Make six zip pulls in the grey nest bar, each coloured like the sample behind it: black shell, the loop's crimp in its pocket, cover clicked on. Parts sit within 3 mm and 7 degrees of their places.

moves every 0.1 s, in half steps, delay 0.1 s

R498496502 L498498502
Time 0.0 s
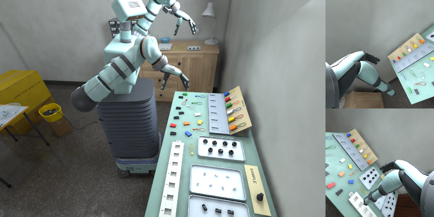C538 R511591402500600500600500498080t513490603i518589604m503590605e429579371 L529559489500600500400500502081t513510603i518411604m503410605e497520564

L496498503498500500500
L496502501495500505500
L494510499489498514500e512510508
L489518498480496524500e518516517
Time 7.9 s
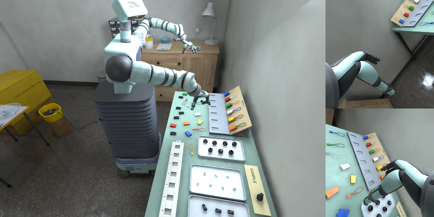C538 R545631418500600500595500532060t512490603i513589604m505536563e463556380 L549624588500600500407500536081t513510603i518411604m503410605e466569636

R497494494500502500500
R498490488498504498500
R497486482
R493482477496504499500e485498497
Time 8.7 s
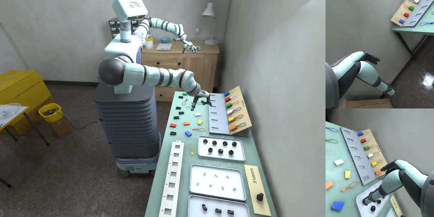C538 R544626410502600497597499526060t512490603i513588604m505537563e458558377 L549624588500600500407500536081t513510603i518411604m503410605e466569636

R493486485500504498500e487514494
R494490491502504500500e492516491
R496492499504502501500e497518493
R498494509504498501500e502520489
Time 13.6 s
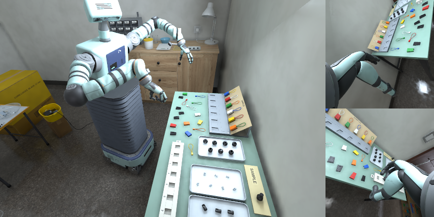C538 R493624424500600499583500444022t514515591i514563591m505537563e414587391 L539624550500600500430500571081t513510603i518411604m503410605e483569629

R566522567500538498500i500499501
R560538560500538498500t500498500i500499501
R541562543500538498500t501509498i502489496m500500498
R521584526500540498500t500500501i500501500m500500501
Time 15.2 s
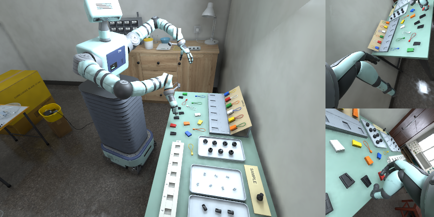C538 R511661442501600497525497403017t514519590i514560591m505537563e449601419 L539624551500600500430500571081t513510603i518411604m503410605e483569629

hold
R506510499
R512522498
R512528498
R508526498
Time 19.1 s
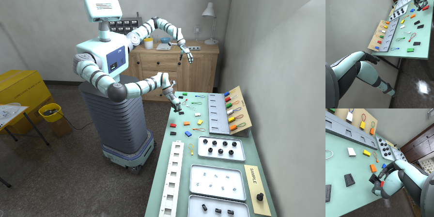C538 R514655442504600500559497419005t515526591i515549592m505537557e443600412 L539624551500600500430500571081t513510603i518411604m503410605e483569629

R498474498504464497500
R497474496504464497500
R497474494504464497500
R498476492504464497500
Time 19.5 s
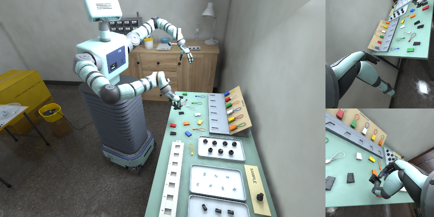C538 R514650442506600503579497439005t515526591i515549592m505537557e437598405 L539624551500600500430500571081t513510603i518411604m503410605e483569629

R498476492504464499500
R500476488504462499500
R499480484504462497500
R500484480504464497500
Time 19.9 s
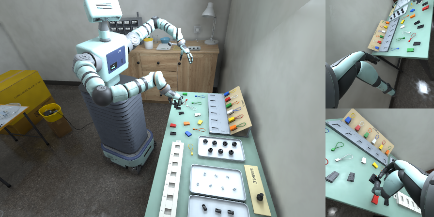C538 R515645440505600507593498463005t515526591i515549592m505537557e430596400 L539624551500600500430500571081t513510603i518411604m503410605e483569629

R500486478504464499500
R500488478504464499500
R502492477504464499500
R502494477504462499500
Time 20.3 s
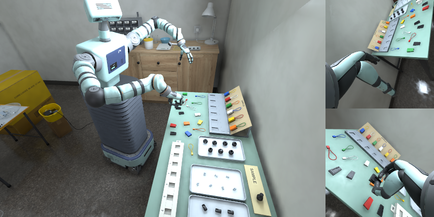C538 R515643436504599511599498490005t515526591i515549592m505537557e425595397 L539624551500600500430500571081t513510603i518411604m503410605e483569629

R501496475502462500500
R501498475502462502500
R500498478502462502500
R500498478502464500500
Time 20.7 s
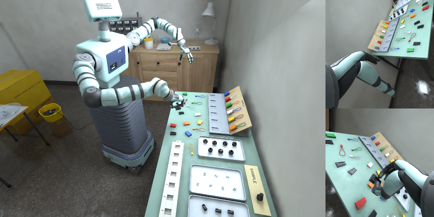C538 R516642431499599514598498518005t515526591i515549592m505537557e423595396 L539624550500600500430500571081t513510603i518411604m503410605e483569629

R502496477502466502500
R502496477502466502500
R501498482502470500500
R500498488502476500500
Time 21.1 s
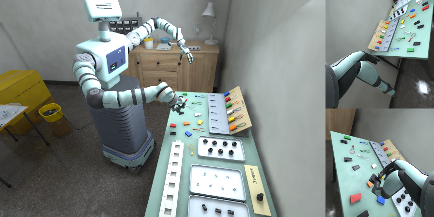C538 R516642425494599516590498544005t515526591i515549592m505537557e426598398 L539624550500600500430500571081t513510603i518411604m503410605e483569629

R498496490500484502500
R497496494500490502500
R497496496500494500500
hold
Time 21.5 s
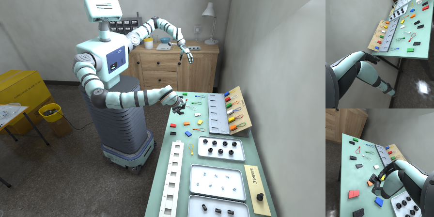C538 R517642423491598516583498556005t515526591i515549592m505537557e429599400 L539624550500600500430500571081t513510603i518411604m503410605e483569629

R498498500
hold
hold
hold
B500498502
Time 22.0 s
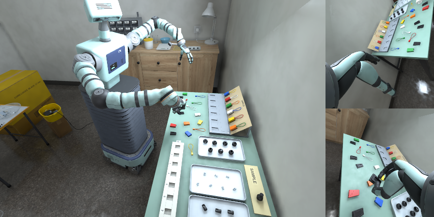C538 R517642423491598516583498556005t515526591i515549592m505537557e430599400 L539624551500600500430500571081t513510603i518411604m503410605e483569629

B501493506
B503485513
B504477520
B505469527
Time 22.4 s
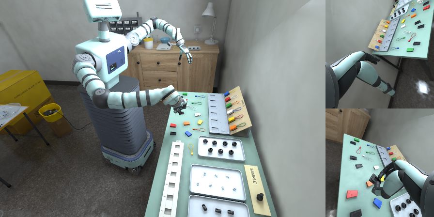C538 R518642423491598515581498559005t515526591i515549592m505537557e431599398 L537624551500600499428500569081t513510603i518411604m503410605e480569628

B507462533
B509455539
B510450544
B511445548
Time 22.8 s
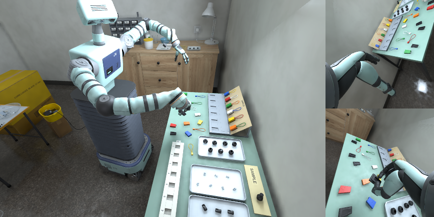C538 R524642419489598514574498567005t515526591i515549592m505537557e439599386 L529624548500600500421500561081t513510603i518411604m503410605e466569619

B512440552
B513437555
B514434557
B514432559
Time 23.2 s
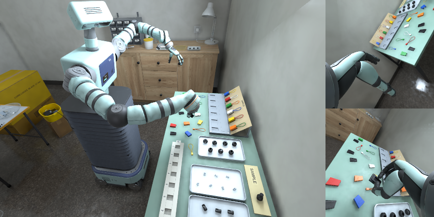C538 R534642414487598513562498578005t515526591i515549592m505537557e455599369 L517624542500600500412500548081t513510603i518411604m503410605e444569603

B514432560
B514433559
B514434558
B514435557
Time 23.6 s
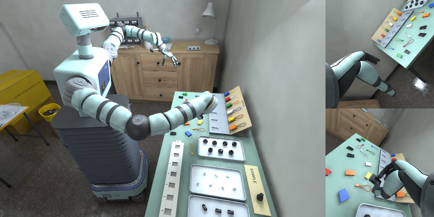C538 R546642411485598510547498588005t515526591i515549592m505537557e477599352 L506624534500600500405500531081t513510603i518411604m503410605e423569581

B513438554
B512442550
B510447546
B509453542
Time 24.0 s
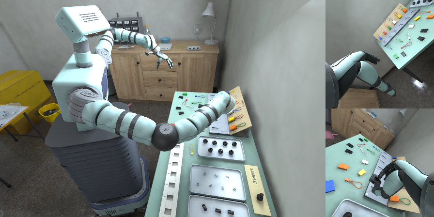C538 R557642410483598508532498595005t515526591i515549592m505537557e499599341 L498624525500600500401500515081t513510603i518411604m503410605e407569557

B508459536
B507465530
B505472524
B503480518
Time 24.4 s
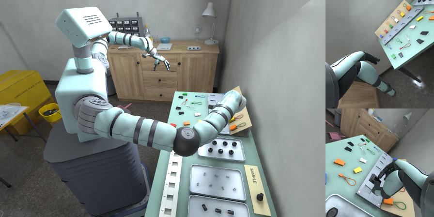C538 R564642410483598506522498598005t515526591i515549592m505537557e514599335 L493624518500600500400500504081t513510603i518411604m503410605e399569540

B502488511
hold
hold
hold
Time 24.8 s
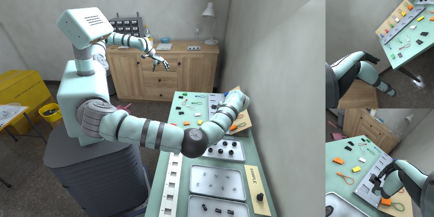C538 R566642411483598505519498598005t515526591i515549592m505537557e520599334 L492624517500600500400500502081t513510603i518411604m503410605e397569534

hold
hold
R499500496
R501512504
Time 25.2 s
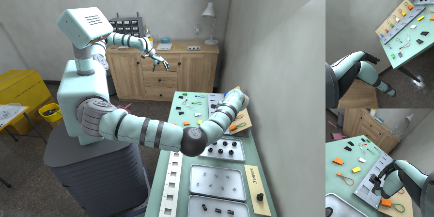C538 R566642411483598505519498598005t515526591i515549592m505537557e519599334 L492624517500600500400500502081t513510603i518411604m503410605e397569534

R502530510
R501548506
R498560502
R500558498
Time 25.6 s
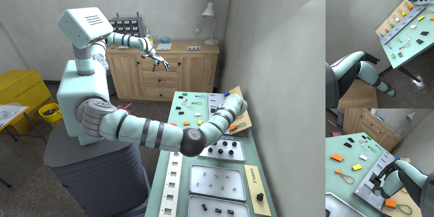C538 R566651413483598505519498598005t515526591i515549592m505537557e519603336 L492624517500600500400500502081t513510603i518411604m503410605e397569534

R499546496
R497532496
R498520498
R498510498
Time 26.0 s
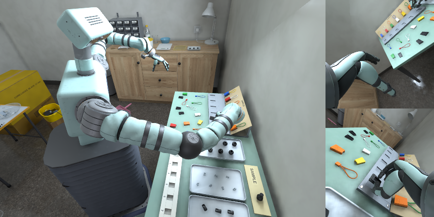C538 R566661413483598505519498598005t515526591i515549592m505537557e518609338 L492624517500600500400500502081t513510603i518411604m503410605e397569534

hold
hold
R498496498
hold
Rt501504498m500500499
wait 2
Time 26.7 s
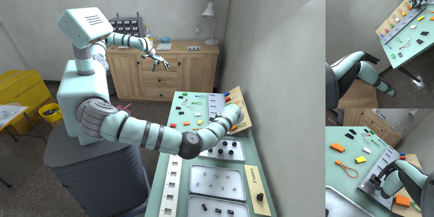C538 R566662413483598505519498598005t515526591i515549592m505537557e518610339 L492624517500600500400500502081t513510603i518411604m503410605e397569534

R498502498
R498508500500500498500
R496510501499500496500
R496510499
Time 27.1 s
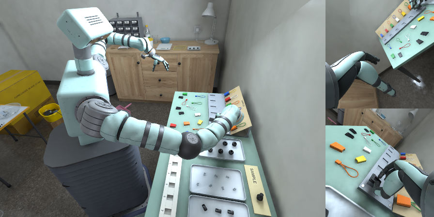C538 R566663413483598505519498598005t515526591i515549592m505537556e517610339 L492624517500600500400500502081t513510603i518411604m503410605e397569534

R498508498502500498500
R500508498
R500506498
R498504498
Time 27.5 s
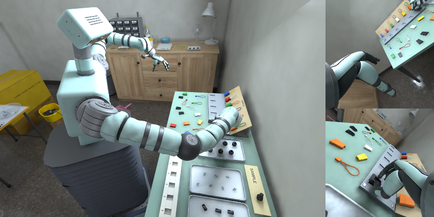C538 R566666413485599505519498598005t515526591i515549592m505537556e517612339 L492624517500600500400500502081t513510603i518411604m503410605e397569534

R500500498
R504498497
R504496497
R504496497500500498500
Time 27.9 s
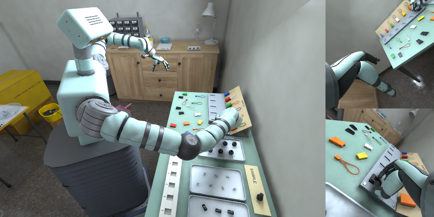C538 R567667413485599505519498598005t515526591i515549592m505537556e517612340 L492624517500600500400500502081t513510603i518411604m503410605e397569534

R500500498497500486500
R496502499495500476500
R495500497497500482500
R496498499
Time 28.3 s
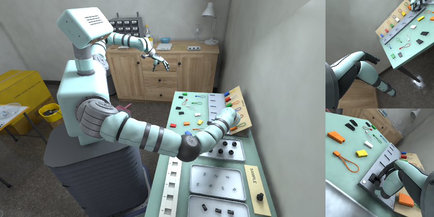C538 R567667413494600503519498598005t515525591i515549592m505537556e516612337 L492624517500600500400500502081t513510603i518411604m503410605e397569534

hold
hold
Rt500503499i500497499
Rt500501500i500499500
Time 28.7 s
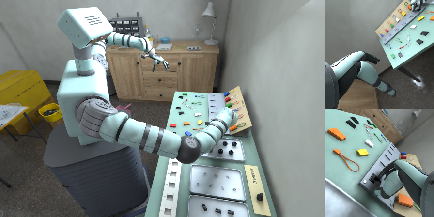C538 R567668413497600503519498598005t515525591i515549592m505537556e516612337 L492624517500600500400500502081t513510603i518411604m503410605e397569534

Rt500499500i500501500
Rt500498500i500502500
Rt500497500i500503500
Rt499493500i499509499m500500503
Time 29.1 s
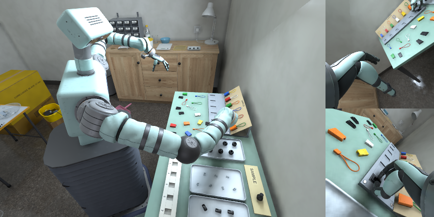C538 R567668413497600503519498598006t515525591i515550592m505537556e516612337 L492624517500600500400500502081t513510603i518411604m503410605e397569534

Rt499495500m500500504
Rt499498500m500500505
hold
hold
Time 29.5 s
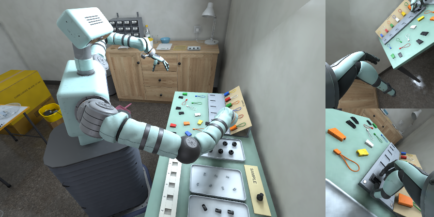C538 R567668413497600503519498598015t514519591i514558591m505536560e516612337 L492624517500600500400500502081t513510603i518411604m503410605e397569534

Rm500500501
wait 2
R498470498
R498442498e511466492
R498416498
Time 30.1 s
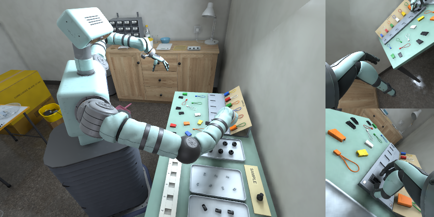C538 R567665413497600503519498598015t514520591i514558591m505536562e517611336 L492624517500600500400500502081t513510603i518411604m503410605e397569534

R497396496
R496390489500500498500
R493394475
R487418445498500500500
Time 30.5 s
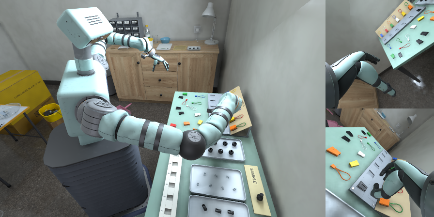C538 R567645412498600503519498598015t514520591i514559591m505536562e519600331 L492624517500600500400500502081t513510603i518411604m503410605e397569534

R484444416
R480466396500500500500
R479486390500500500500
R478494388498500500500
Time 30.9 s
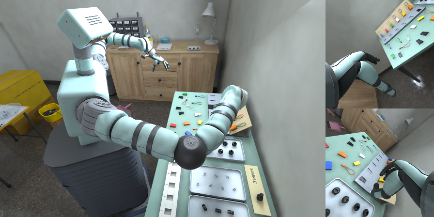C538 R564631396499600502519498598015t514520591i514559591m505536562e515592316 L492624517500600500400500502081t513510603i518411604m503410605e397569534

R477498390e451476426
R477500392498500500500
R480500398
R483500414498498500500
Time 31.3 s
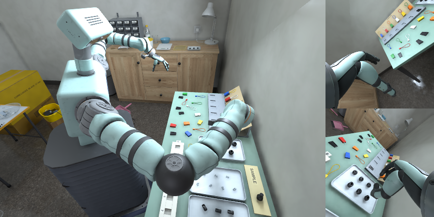C538 R559631372499600501520499598015t514520591i514559591m505536562e503587299 L492624517500600500400500502081t513510603i518411604m503410605e397569534

R484498430
R488498449
R492498467
R495498485500500498500
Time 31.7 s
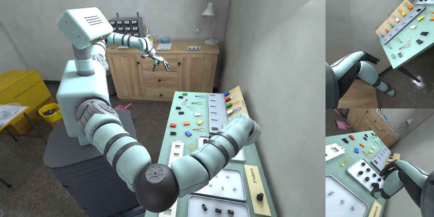C538 R556631356500600501519500598015t514520591i514559591m505536562e495583291 L492624517500600500400500502081t513510603i518411604m503410605e397569534

R499498494
hold
hold
hold
